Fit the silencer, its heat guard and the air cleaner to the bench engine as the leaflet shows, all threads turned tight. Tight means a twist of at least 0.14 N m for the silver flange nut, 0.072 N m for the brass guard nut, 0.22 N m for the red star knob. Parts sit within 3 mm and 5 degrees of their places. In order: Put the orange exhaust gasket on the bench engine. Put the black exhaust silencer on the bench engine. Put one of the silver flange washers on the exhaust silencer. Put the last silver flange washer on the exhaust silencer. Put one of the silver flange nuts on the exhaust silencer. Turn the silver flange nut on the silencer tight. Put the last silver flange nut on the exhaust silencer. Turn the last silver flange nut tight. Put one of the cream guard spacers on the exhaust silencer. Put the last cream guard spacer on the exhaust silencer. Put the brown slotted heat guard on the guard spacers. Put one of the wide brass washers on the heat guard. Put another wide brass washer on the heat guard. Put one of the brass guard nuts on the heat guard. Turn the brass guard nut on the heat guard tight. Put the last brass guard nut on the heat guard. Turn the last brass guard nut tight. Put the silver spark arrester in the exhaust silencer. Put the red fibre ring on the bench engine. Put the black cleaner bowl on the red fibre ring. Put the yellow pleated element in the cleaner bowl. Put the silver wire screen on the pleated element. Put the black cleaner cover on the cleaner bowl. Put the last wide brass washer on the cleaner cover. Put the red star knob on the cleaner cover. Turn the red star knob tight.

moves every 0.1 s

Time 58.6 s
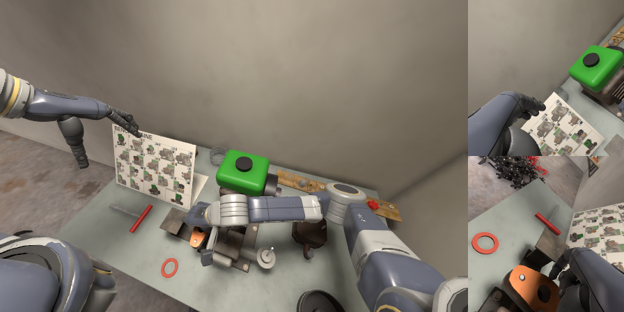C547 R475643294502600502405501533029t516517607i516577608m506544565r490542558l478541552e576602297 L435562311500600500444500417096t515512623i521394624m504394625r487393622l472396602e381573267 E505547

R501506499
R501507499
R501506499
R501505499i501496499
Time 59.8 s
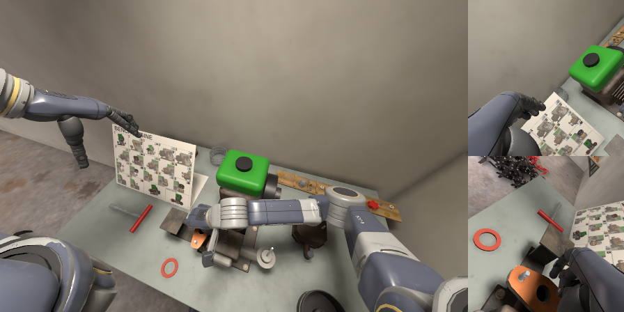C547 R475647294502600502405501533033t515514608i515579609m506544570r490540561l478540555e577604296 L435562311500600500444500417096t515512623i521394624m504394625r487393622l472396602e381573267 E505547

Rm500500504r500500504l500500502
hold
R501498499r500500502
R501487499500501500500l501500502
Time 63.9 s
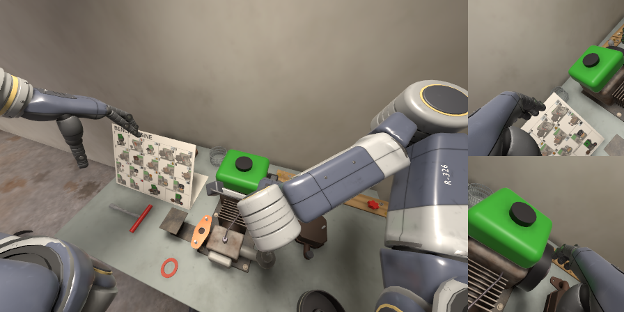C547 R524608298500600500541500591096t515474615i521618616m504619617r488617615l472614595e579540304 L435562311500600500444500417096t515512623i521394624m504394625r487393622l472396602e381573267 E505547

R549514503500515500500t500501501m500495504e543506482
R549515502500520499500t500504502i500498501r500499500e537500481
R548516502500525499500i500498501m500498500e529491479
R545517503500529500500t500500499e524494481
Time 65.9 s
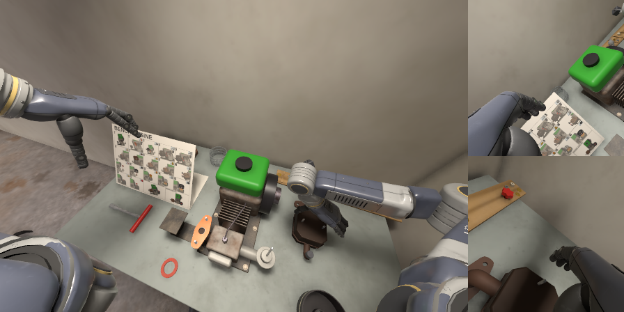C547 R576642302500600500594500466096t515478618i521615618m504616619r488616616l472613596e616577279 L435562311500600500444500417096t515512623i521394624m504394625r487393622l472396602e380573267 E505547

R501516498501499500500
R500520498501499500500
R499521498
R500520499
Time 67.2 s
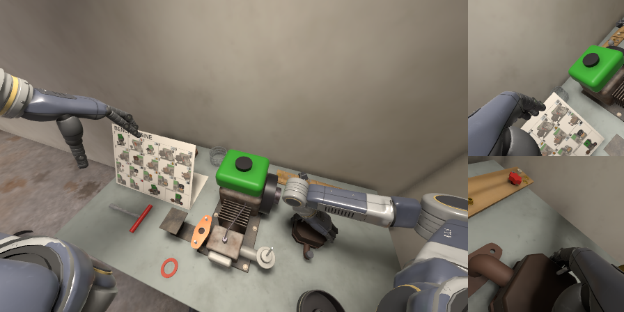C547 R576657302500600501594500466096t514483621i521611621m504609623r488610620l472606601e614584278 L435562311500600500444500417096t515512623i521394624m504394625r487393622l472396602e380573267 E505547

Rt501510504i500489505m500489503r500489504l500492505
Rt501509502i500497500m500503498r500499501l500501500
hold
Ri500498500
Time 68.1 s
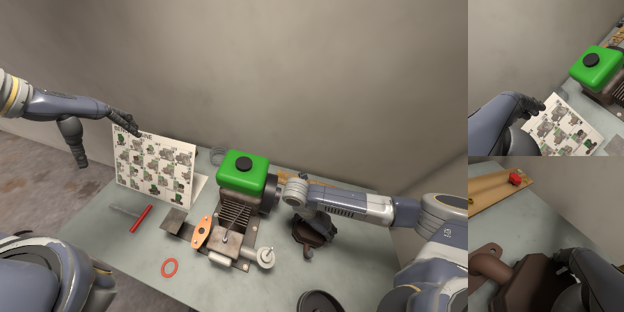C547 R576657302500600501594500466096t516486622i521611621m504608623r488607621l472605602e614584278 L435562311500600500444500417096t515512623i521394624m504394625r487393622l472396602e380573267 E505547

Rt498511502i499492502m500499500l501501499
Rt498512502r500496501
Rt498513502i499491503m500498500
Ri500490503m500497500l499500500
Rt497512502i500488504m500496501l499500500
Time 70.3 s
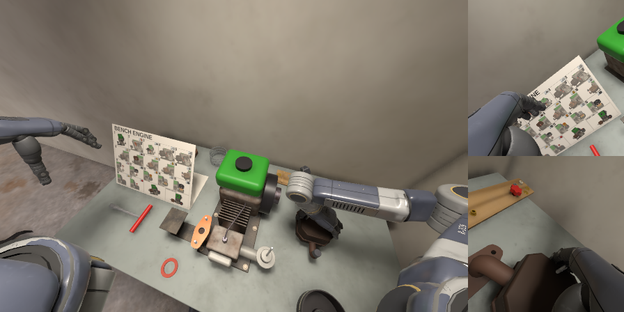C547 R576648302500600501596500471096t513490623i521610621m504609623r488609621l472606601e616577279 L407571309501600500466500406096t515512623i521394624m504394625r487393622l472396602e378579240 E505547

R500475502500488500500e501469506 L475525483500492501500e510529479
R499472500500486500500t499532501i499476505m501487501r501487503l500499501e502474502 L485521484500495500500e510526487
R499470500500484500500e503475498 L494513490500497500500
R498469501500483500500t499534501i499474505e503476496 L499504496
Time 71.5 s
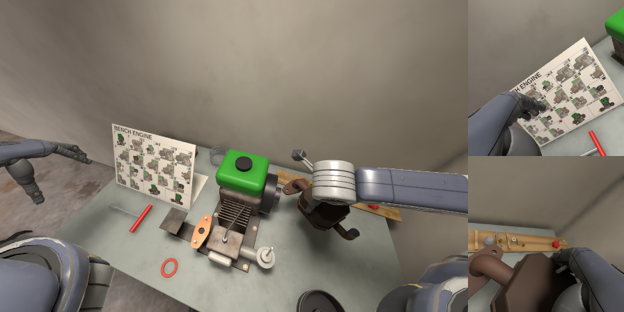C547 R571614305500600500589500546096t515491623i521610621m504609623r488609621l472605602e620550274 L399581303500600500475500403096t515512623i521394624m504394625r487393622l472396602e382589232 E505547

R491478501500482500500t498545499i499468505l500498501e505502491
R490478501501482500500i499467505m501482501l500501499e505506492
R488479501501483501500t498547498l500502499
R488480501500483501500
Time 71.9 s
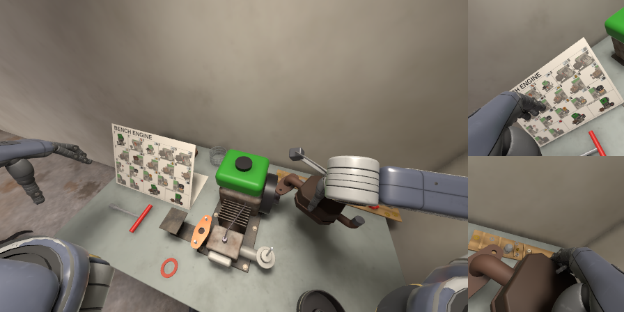C547 R566605306499600501573500568096t515490623i521610621m504609623r488609621l472604602e622551270 L399581303500600500475500403096t515512623i521394624m504394625r487393622l472396602e382589232 E505547

R487481500500482500500e502502496
R486482500501482500500
R485483501500483500500
R485484501500483500500t498546498l500499501
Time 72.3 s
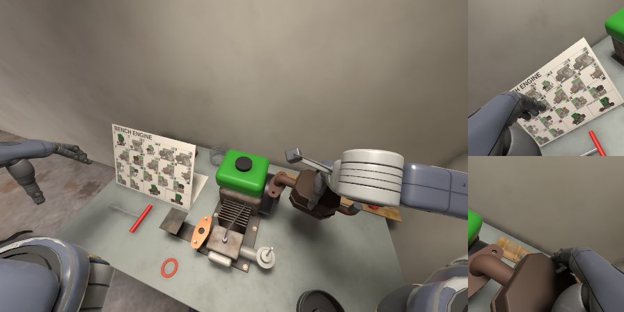C547 R560599306499600500552500585096t515491623i521610621m504609623r488609621l472605601e623552269 L399581303500600500475500403096t515512623i521394624m504394625r487393622l472396602e382589232 E505547

R484485500501482500500
R483486500500482500500
R483487500500483500500r501484503l500497501
R483488500500483501500
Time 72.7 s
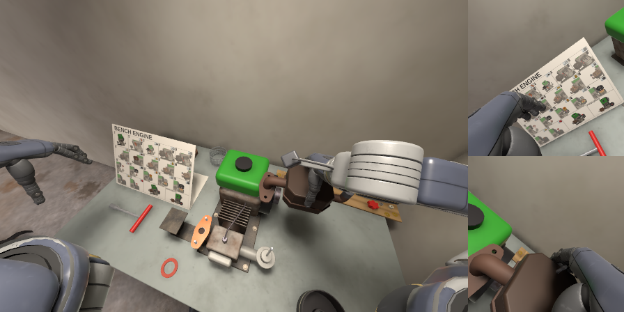C547 R551593307500600500523500597096t515491623i521610621m504609623r488609621l472604602e623553270 L400581303500600500475500403096t515512623i521394624m504394625r487393622l472396602e382589232 E505547

R482489500500483501500e499502503
R482490500500482500500i500466505m501481501l500502499e499495501
R482491500501482500500e499497501
R482492499501483500500e499503505
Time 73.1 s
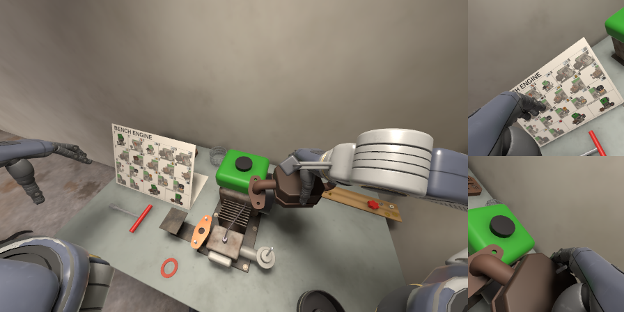C547 R543590308500600500496500600096t515491623i521610621m504609623r488609621l472605601e622552271 L400581303500600500475500403096t515512623i521394624m504394625r487393622l472396602e382589232 E505547

R481493499500483501500e497506508
R481494500500482501500e496507508
R481495500500482500500e496507510
R481495499501483500500e494505511
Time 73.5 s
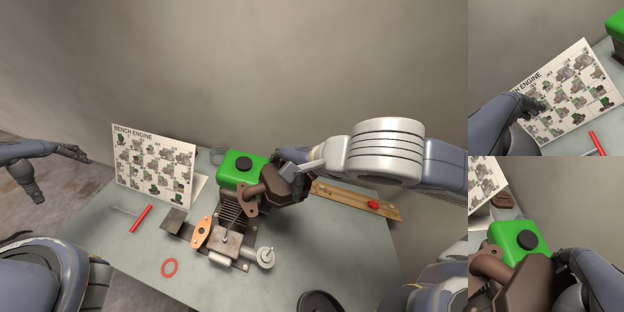C547 R535589308500600499469501595096t515491623i521610621m504609623r488609621l472605601e620555275 L400581303500600500475500403096t515512623i521394624m504394625r487393622l472396602e382589232 E505547

R481496499501483500500e494506511
R481497499500482500500e493508512
R481497499500482501500e493509511
R481498499500483501500
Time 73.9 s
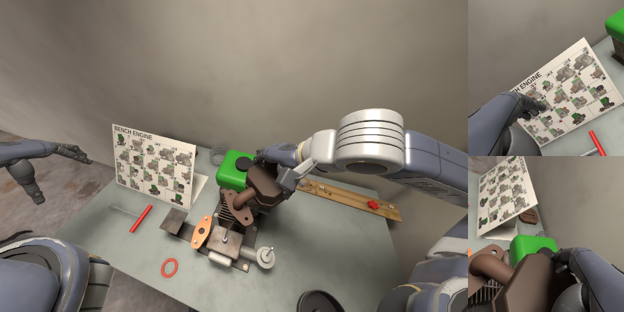C547 R527589308500600499447500585096t515491623i521610621m504609623r488609621l472605601e617559280 L400581303500600500475500403096t515512623i521394624m504394625r487393622l472396602e382589232 E505547

R481499498500483500500
R481498498501483500500
R481499498500482501500
R482500499500482501500
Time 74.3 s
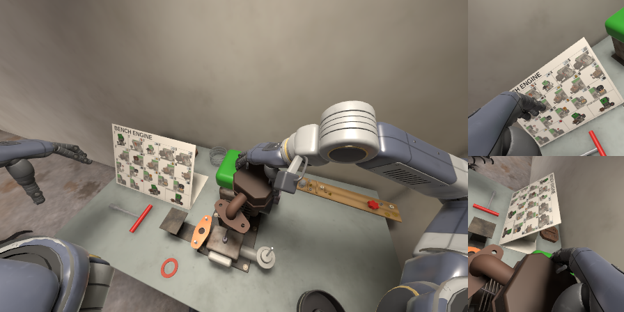C547 R518589308500600499426501567096t515491623i521610621m504609623r488609621l472605601e613563286 L400581303500600500475500403096t515512623i521394624m504394625r487393622l472396602e382589232 E505547

R482500499500483500500e489506513
R482500498500483500500e487503513
R481501498501482501500e487507513 Le500501500
R481501498501482501500
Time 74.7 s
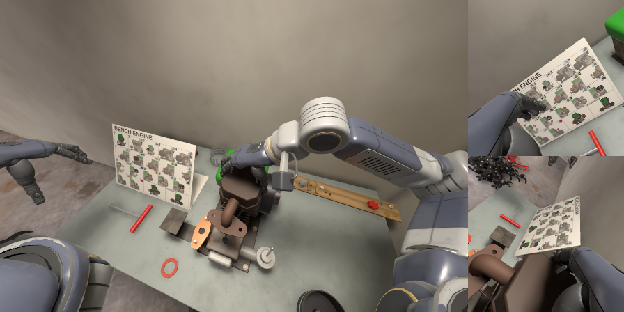C547 R509591308500600499409500541096t515491623i521610621m504609623r488609621l472605601e607566292 L400581303501600500475500403096t515512623i521394624m504394625r487393622l472396602e382589232 E505547

R482501498500483500500
R481502498500483500500
R481503498500482500500
R481503498500482501500
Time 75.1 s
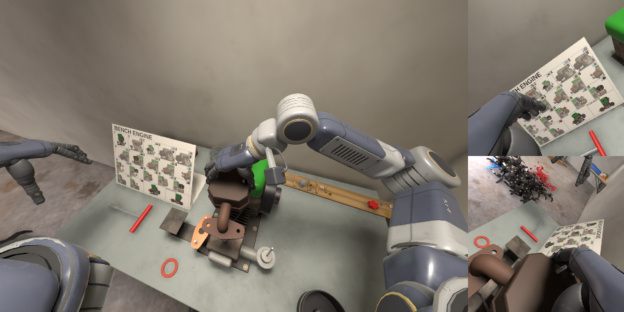C547 R500594307501600499401501515096t515491623i521610621m504609623r488609621l472605601e599570298 L400581303500600500475500403096t515512623i521394624m504394625r487393622l472396602e382589232 E505547

R482503498500483501500
R482503497501483500500e479504512
R481504497501483500500e480504511
R481504498500482501500e476504511
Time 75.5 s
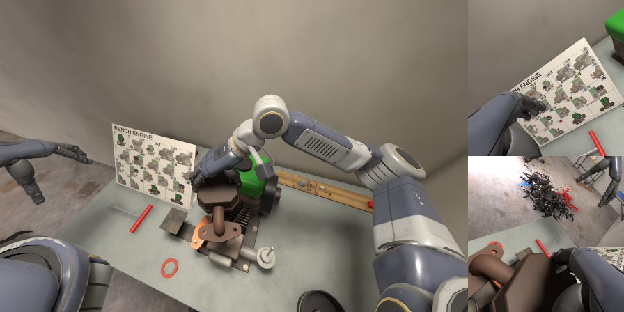C547 R492596307501600499400501491096t515491623i521610621m504609623r488609621l472605601e589573303 L400581303500600500475500403096t515512623i521394624m504394625r487393622l472396602e382589232 E505547

R481505498500482501500e476504510
R481505498500483500500e473504510
R480505497500483500500i499467505m501482502r501484504l500499501e473503509
R480506497500483501500e471502508
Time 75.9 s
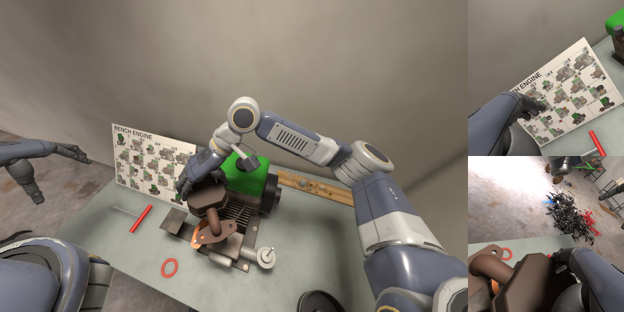C547 R483600307501600499407500464096t515491623i521610621m504609623r488609621l472605601e577574307 L400581303500600500475500403096t515512623i521394624m504394625r487393622l472396602e382589232 E505547

R480506497501482501500e470501507
R480507497501482500500t498547498r501483504l500497501e469501506
R480508496500483500500m501481502r501482504l500498501e469502504
R479509496500483501500l499500500e467501503
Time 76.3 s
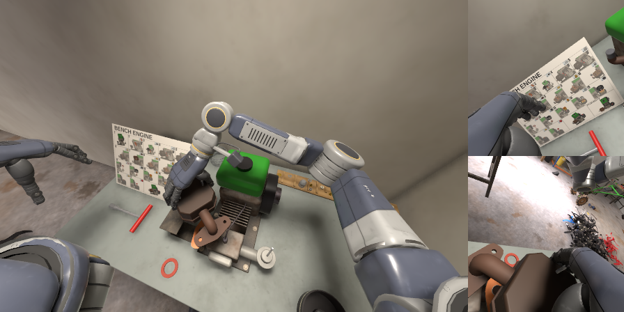C547 R473605306501600499422500438096t515491623i521610621m504609624r488609621l472603602e564576310 L400581303501600500475500403096t515512623i521394624m504394625r487393622l472396602e383589232 E505547

R479509497500482501500i499466505r501481504l500503498e465499502
R478510497500482500500e463499500
R478510496501483500500i499467505r501482504l501500500e462499498
R477512494501483500500e460498496
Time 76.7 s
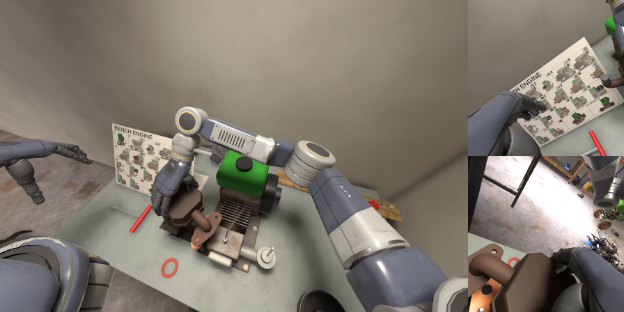C547 R462611305501600500442500419096t515490623i521610621m504609624r488609621l472606601e548576310 L400581303501600500475500403096t515512623i521394624m504394625r487393622l472396602e383589232 E505547

R477514493500482501500e461499493
R477515493500482501500e460499490
R481515492501485500500e464497490
R486513491501488500500
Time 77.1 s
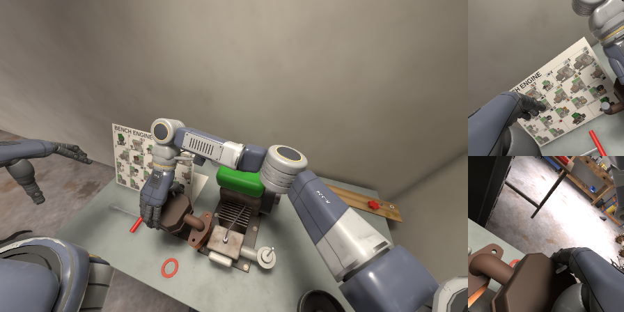C547 R453620302501600500464500407096t515490623i521610621m504609624r488609621l473605602e532576306 L400581303501600500475500403096t515512623i521394624m504394625r487393622l472396602e383589232 E505547

R493507494500493500500
hold
hold
hold
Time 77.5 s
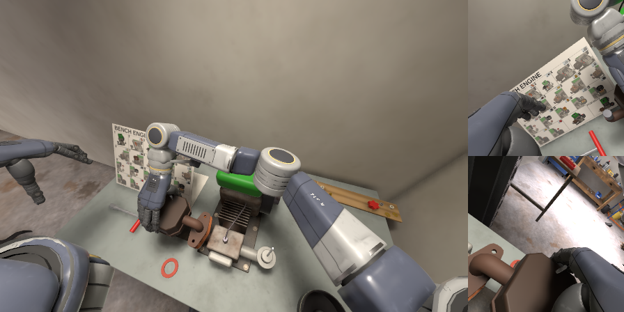C547 R451621301501600500468500405096t515490623i521610621m504609624r488609621l473605602e528576304 L400581303501600500475500403096t515512623i521394624m504394625r487393622l472396602e383589232 E505547

hold
hold
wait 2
R500502501499499499500 L502499499
R500507503499498498500
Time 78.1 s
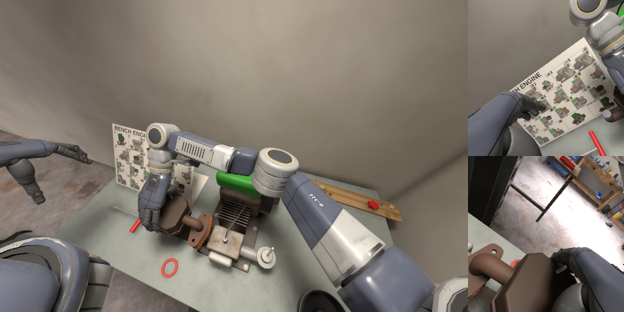C547 R451623302502600499468500405096t515490623i521610621m504609624r488609621l473605602e527576304 L400581303501600500475500403096t515512623i521394624m504394625r487393622l472396602e383589232 E505547

R500507501
R501505499
hold
hold
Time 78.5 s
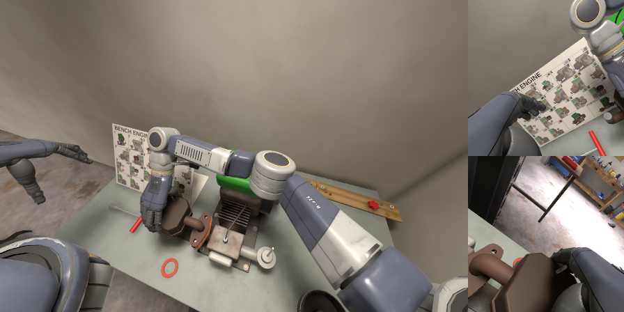C547 R451626302503600499469500405096t515490623i521610621m504609624r488609621l473605602e525577303 L400581303501600500475500403096t515512623i521394624m504394625r487393622l472396602e383589232 E505547

hold
hold
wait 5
R501497498499500500500
R502499498
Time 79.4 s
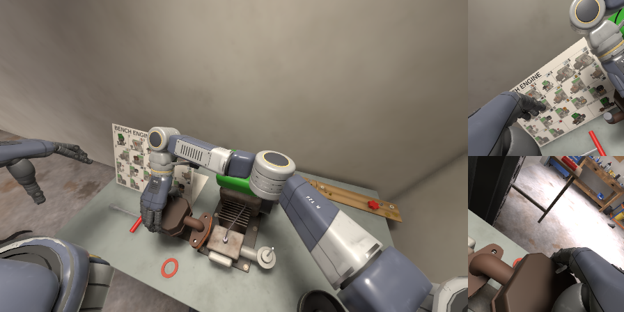C547 R451626302503600498469499405096t515490623i521610621m504609624r488609621l473605602e525577303 L400581303501600500475500403096t515512623i521394624m504394625r487393622l472396602e383589232 E505547

R502500498
R502501499
R501501499
R501501498
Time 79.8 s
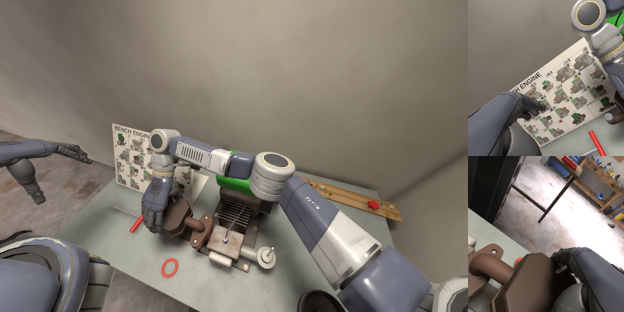C547 R451627302503600498469499405096t515490623i521610621m504609624r488609621l473605602e525578303 L400581303501600500475500403096t515512623i521394624m504394625r487393622l472396602e383589232 E505547

R501502498
R501502499
R501502499
R501502498
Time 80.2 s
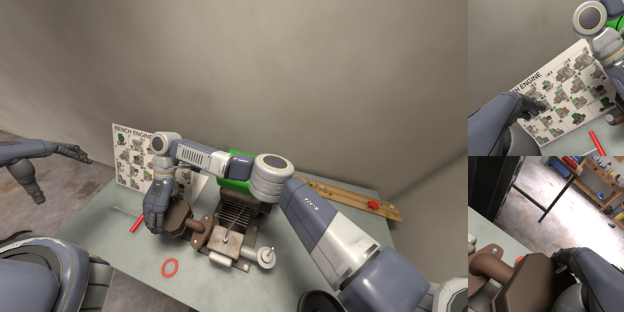C547 R451630302503600498469499405096t515490623i521610621m504609624r488609621l473605602e525579302 L400581303501600500475500403096t515512623i521394624m504394625r487393622l472396602e383589232 E505547

R501502498
hold
Ri500466505r502481504l499502499
Ri499467505m501482502r502482504l499499501
hold
R502500499t497539501i499474506m501485502r501488503
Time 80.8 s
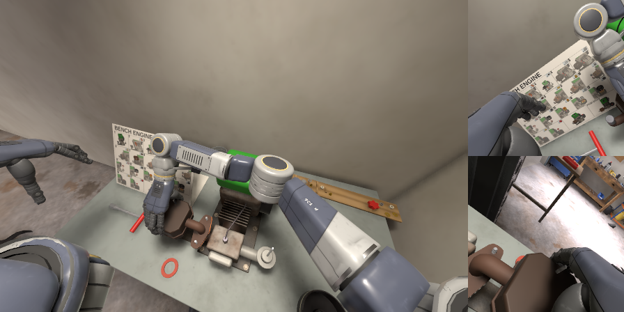C547 R451631302503600498469499405096t515490623i521610621m504609624r488609621l472604602e525580302 L400581303501600500475500403096t515512623i521394624m504394625r487393622l472396602e383589232 E505547

Rt499514502i500490503m500494501r500495502l500501500
Rt500499500i500501500m500501500r500501500l500502499
R501500499t500498500i500501499m500502499r500502499l501500500
Rt500497500i500502499m500503498r500502498l500505497
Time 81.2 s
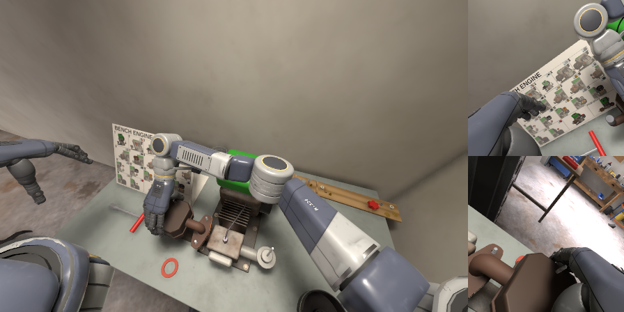C547 R451631302503600498469499405096t515486622i521613620m504611623r488611620l472605602e525580302 L400581303501600500475500403096t515512623i521394624m504394625r487393622l472396602e383589232 E505547

Rt500498500i500503498m500504497r500504497l500505497
Rt500492496i500509494m500507495r500507495l501505496
Rt500488493i500510492m500505497r500504497l500505496
Rt500492495i500505496m500501500
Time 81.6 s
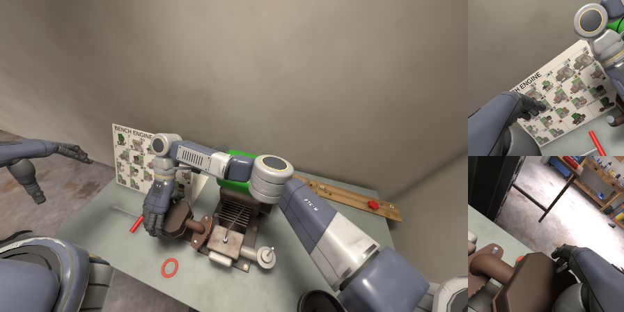C547 R451631302503600498469499405096t515477618i521622613m504618619r488617616l473611597e525580302 L400581303501600500475500403096t515512623i521394624m504394625r487393622l472396602e383589232 E505547

Rt500499498i500499501m500498501r500499500
Rt502502500i500494504
Rt502502501i500493505
hold
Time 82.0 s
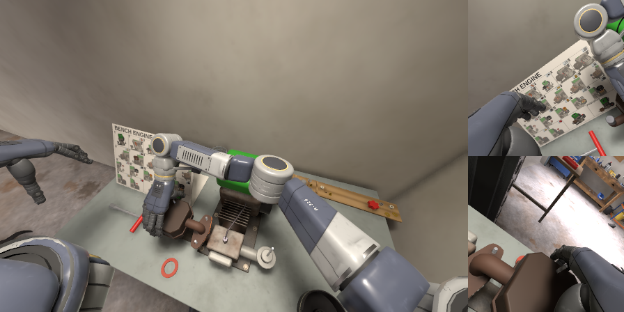C547 R451631302503600498469499405096t517478617i521617617m504616620r488616616l472613596e525580302 L400581303501600500475500403096t515512623i521394624m504394625r487393622l472396602e383589232 E505547

hold
hold
hold
R501485499
R502470499500502500500e503485505
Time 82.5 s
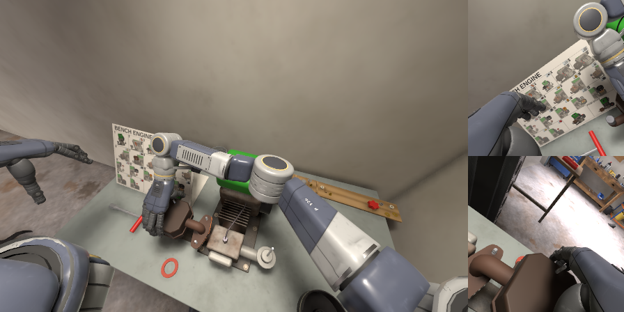C547 R451629302503600498469499405096t517478618i521615619m504616620r488616616l472613596e525579302 L400581303501600500475500403096t515512623i521394624m504394625r487393622l472396602e383589232 E505547

R507462501500513500500e522488511
R514461503500526500500e541494516
R521466506500531501500e550496516
R525473507500532501500
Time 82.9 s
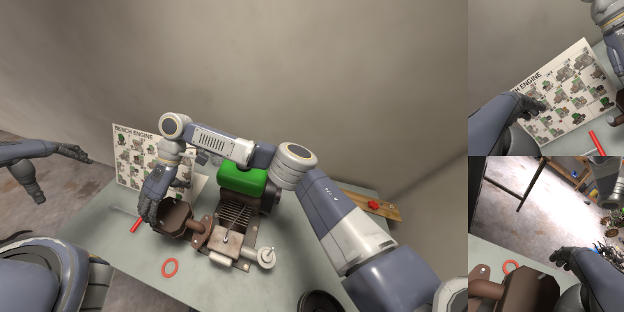C547 R456613304502600497440499420096t517478618i521615619m504616620r488616616l472613596e541575309 L400581303501600500475500403096t515512623i521394624m504394625r487393622l472396602e383589232 E505547

R526480507500532500500
R526484507500531500500
R526487507500531500500e547495500
R526489507500532500500
